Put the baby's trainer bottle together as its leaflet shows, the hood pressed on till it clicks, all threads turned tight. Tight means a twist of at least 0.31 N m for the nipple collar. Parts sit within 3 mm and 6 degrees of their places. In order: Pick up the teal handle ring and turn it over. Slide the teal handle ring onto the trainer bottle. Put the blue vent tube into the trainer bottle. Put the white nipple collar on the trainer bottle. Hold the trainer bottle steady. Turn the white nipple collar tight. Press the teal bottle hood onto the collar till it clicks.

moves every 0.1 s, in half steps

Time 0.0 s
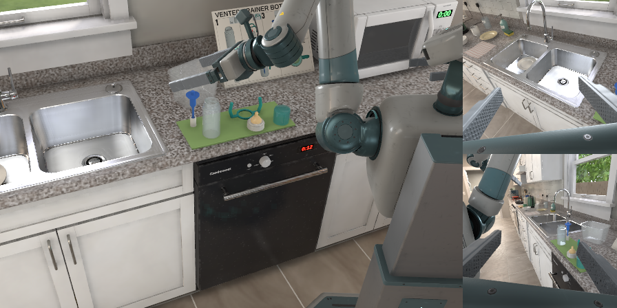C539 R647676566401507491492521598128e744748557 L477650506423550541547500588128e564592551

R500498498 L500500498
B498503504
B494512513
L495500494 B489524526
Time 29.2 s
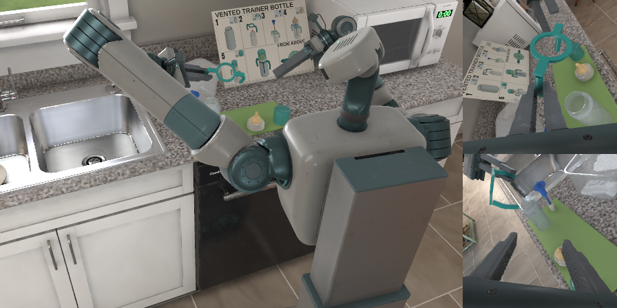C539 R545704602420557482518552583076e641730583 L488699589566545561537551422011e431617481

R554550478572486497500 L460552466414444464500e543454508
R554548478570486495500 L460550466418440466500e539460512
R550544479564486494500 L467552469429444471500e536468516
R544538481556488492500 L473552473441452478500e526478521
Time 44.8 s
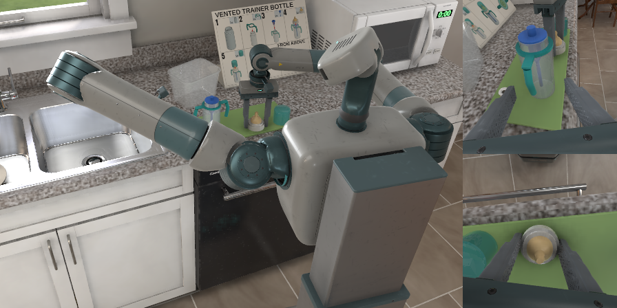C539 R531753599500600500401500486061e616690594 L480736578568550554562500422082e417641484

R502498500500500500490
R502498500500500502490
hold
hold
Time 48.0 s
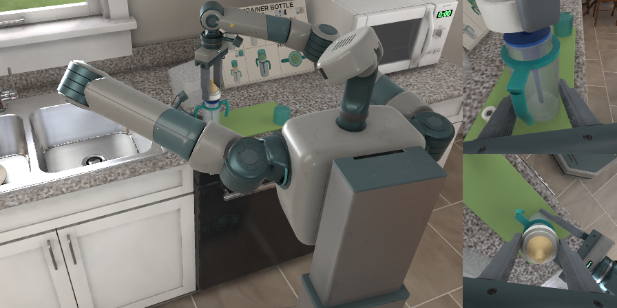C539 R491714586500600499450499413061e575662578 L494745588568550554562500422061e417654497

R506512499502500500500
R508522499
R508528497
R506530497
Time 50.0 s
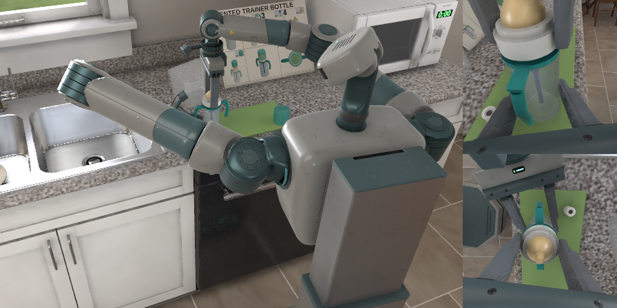C539 R491721586500600500484500599061e576663579 L494745588568550554562500422061e417654498

R504502500500642498500
R504502500500642498500
R504502500500642498500
R506502499500642500500
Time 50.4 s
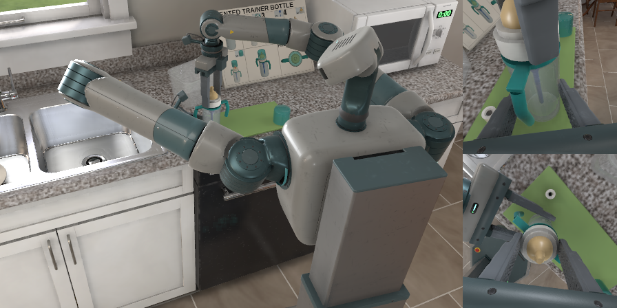C539 R491721587500600499558501581061e576661579 L494745588568550554562500422061e417654498

R506502499500644500500
R506502499500644498500
R504502500500642498500
R504502498500642498500
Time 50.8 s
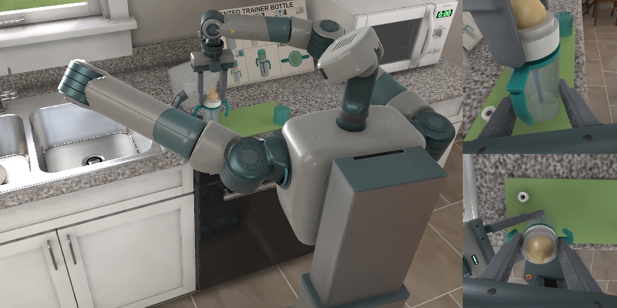C539 R491721587499600499599501516061e577659579 L494745588568550554562500422061e417654498

R506502497500642498500
R506502497500642498500
R506502497500638498500
R504502498500620498500
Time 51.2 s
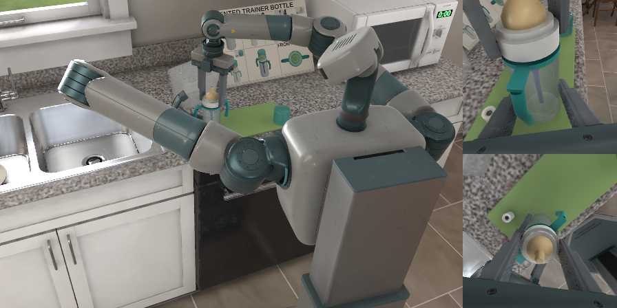C539 R491721587499600500582500443061e577657578 L494745588568550554562500422061e417654498

R504502498500596498500
R504502498500560498500
R504500498500532500500
hold
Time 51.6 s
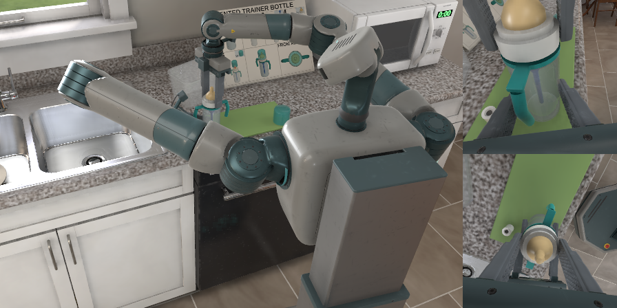C539 R491721587499600500559500419061e577655578 L494745588568550554562500422061e417654498

hold
hold
hold
R504500498500500498515
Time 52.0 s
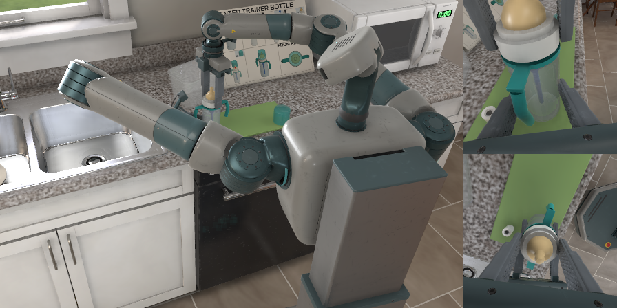C539 R491721587499600500558500418064e577655578 L494745588568550554562500422061e417654498

hold
R504500498
hold
hold
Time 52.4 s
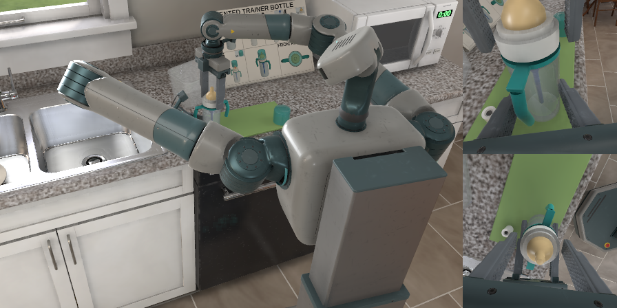C539 R492722587500600500558500418076e577655578 L494745588568550554562500422061e417654497

hold
hold
R502498498500480502500
R502498498500456502500
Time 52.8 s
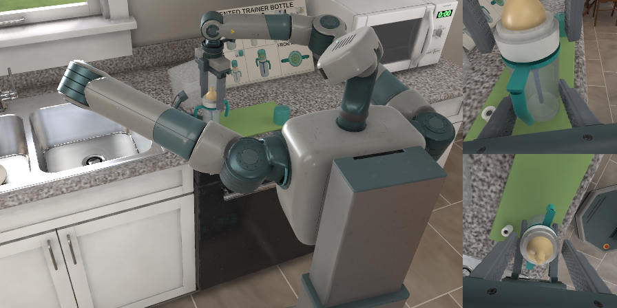C539 R492722587500600500562500421076e577655578 L494745588568550554562500422061e417654497

R504498500500416500500
R504498500500384500500
R502498498500364500500
R502498498500354502500
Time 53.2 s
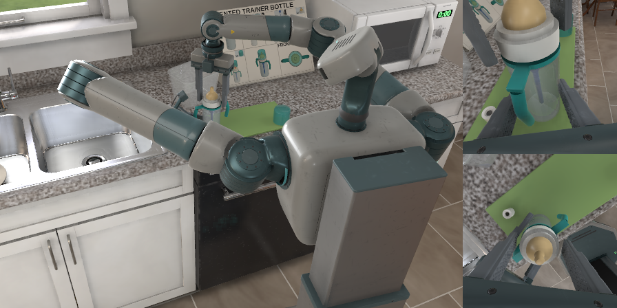C539 R492722587500600499596500472076e577657578 L494745588568550554562500422061e417654497

R502498498502352502500
R504498498502350502500
R502498498502350500500
R504498498500350500500
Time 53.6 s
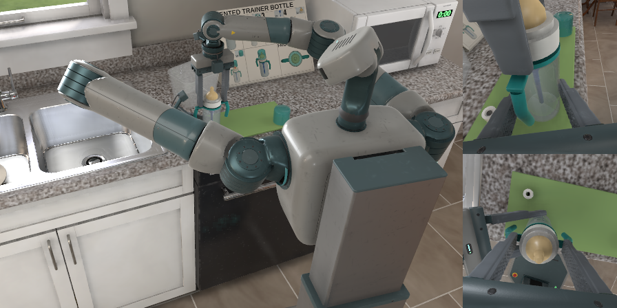C539 R492722587500600500586500552076e577660579 L494745588568550554562500422061e417654497

R502496498500350500500
R504496498500352500500
R502498500500352500500
R502498498500350500500
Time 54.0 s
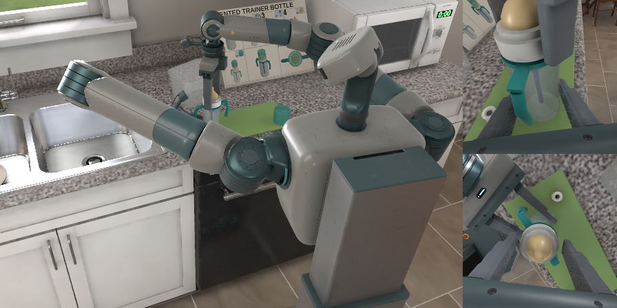C539 R491721587500600500520500598076e576662579 L494745588568550554562500422061e417654497

R502498498500350500500
R504498498500350500500
R504498498500350502500
R502498498500350502500
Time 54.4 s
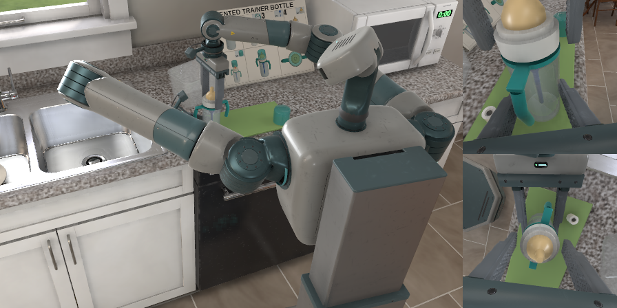C539 R491721587500600500441500580076e576663579 L494745588568550554562500422061e417654497

R502498498500352500500
R502498498502352500500
R502498498502352500500
R504498498502350500500
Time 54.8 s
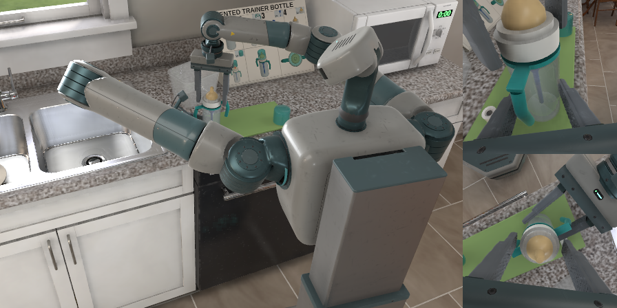C539 R491721587500600500401500511076e576665580 L494745588568550554562500422061e417654497

R504498500500350500500
R504498498500350500500
R502496498500358500500
R502496498502384500500
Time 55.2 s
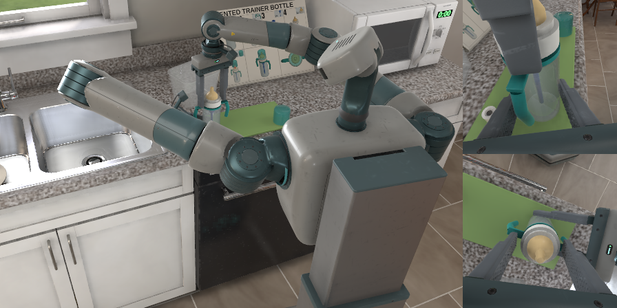C539 R491721587499600500424499435076e576666580 L494745588568550554562500422061e417654497

R502498498502416500500
R504498498500450500500
R504498498500476500460
R504498500500492500460
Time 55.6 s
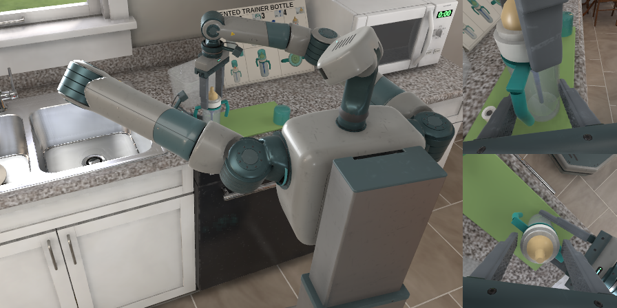C539 R491721586500600500445500416061e576666580 L494745588568550554562500422061e417654497

R504498500500498500460
R502498500500500500490
R502498498500500500490
R502498498502500500490
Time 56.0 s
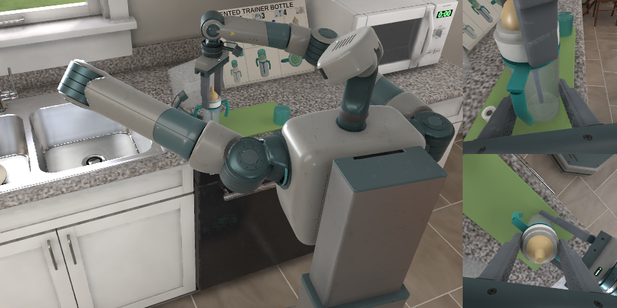C539 R491721587500600500446500416061e576666580 L494745588568550554562500422061e417654498

hold
hold
R504498500
L504498498500500500500
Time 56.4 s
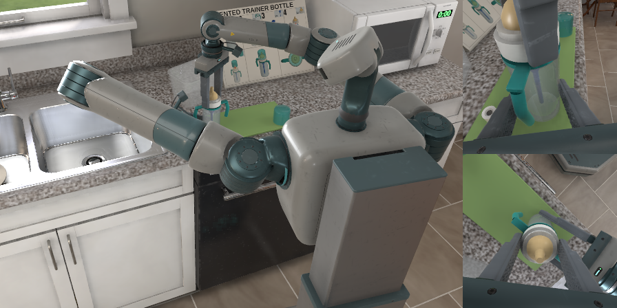C539 R491721586500600500446500416061e576666580 L494745588568550554562500422061e417654497

hold
hold
R504498500500504500500
R504498500500520500500
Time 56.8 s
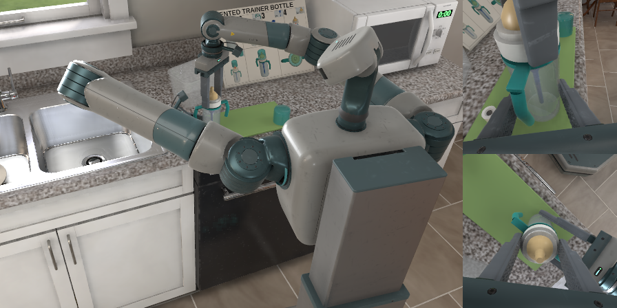C539 R491721586500600500445500417061e576666580 L494745588568550554562500422061e417654497

R504498500500544500500
R504498498502576500500
R504498498502604500500
R502498500502622500500 L502498498
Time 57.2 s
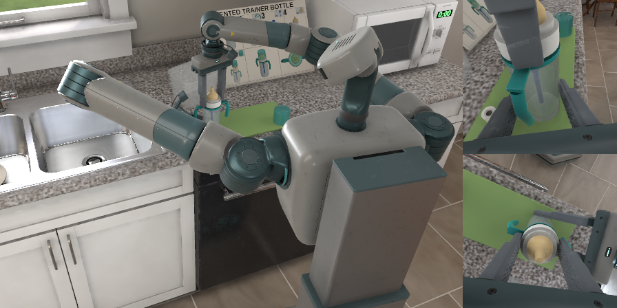C539 R491721586500600500416500447061e576666580 L494745588568550554562500422061e417654497

R502498500502630500500
R502498500502632500500
R504498500502634500500
R504498500502634500500
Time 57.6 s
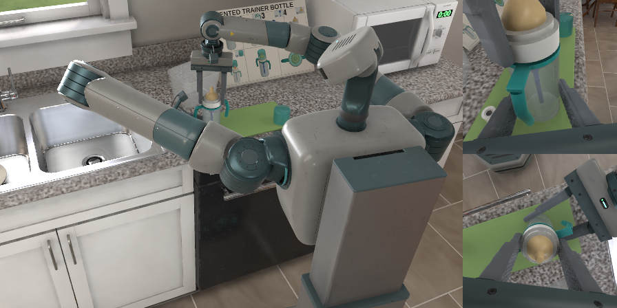C539 R491721586500600500401500517061e576665579 L494745588568550554562500422061e417654497

R504498500502634500500
R504498500502634500500
R504498500502634500500e496502496
R504498498502634500500
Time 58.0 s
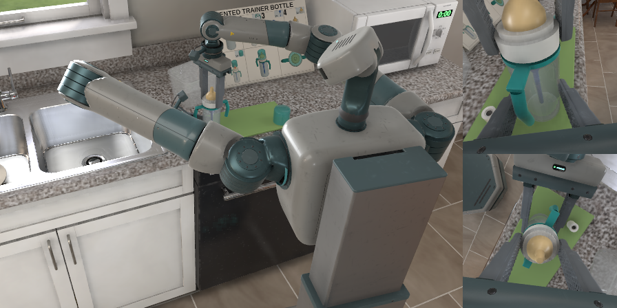C539 R491722587500600500439500579061e576664579 L494745588568550554562500422061e417654497

R504498498502634500500
R504498498502634500500
R504498500500634500500
R504498500500634500500
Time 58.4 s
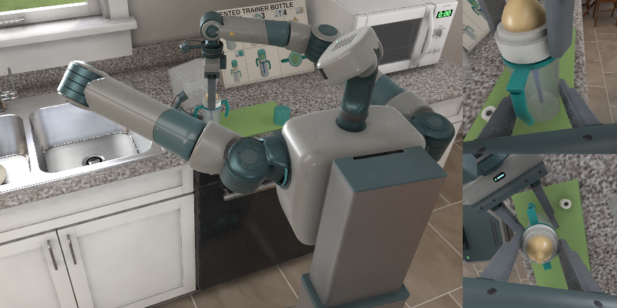C539 R491722586500600500509500600061e576663579 L494745588568550554562500422061e417654497

R504498500500634500500
R504498498502634500500
R504498498502634500500
R504498498502634500500
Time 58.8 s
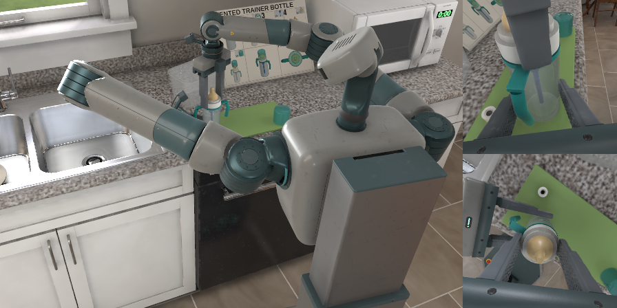C539 R491722586500600500574500568061e576662579 L494745588568550554562500422061e417654497

R504498498500632500500
R504498500500622500500
R504498500500608500500
R504498500500590500500
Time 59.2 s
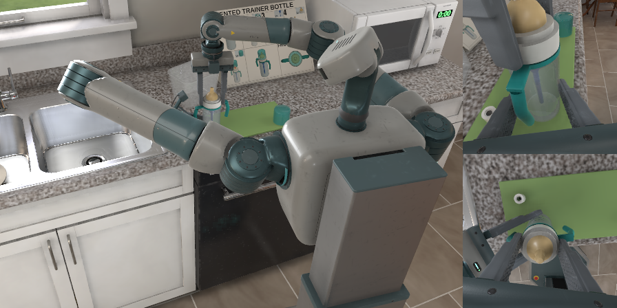C539 R491722586500600499600500508061e577660579 L494745588568550554562500422061e417654497

R504498498502576500500
R504498498502566498500
R504498498500560498500
R504496500500550500500
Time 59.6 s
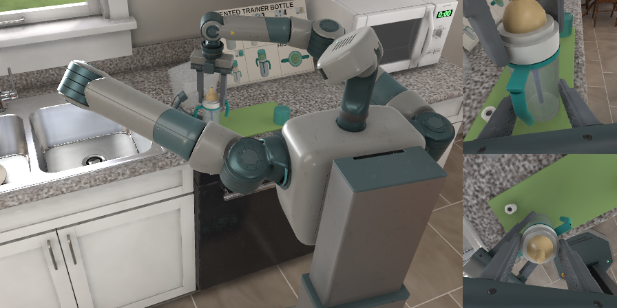C539 R491722586500600500596500472061e577659579 L494745588568550554562500421061e417654497

R504496500500540500500
R504496500500526500500
hold
hold
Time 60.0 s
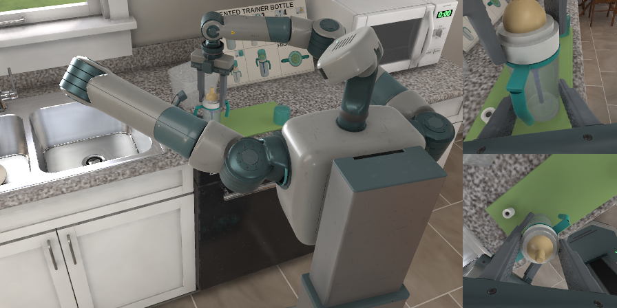C539 R491722586500600499592500461061e577658579 L494745588570550552560500420061e418652499

hold
hold
R502496500502508500519
hold
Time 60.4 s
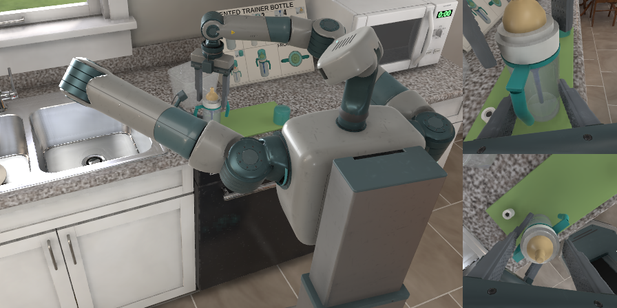C539 R492722587500600500591500460080e577658579 L494745588568550553562500421061e418653499

R502498498
hold
hold
hold
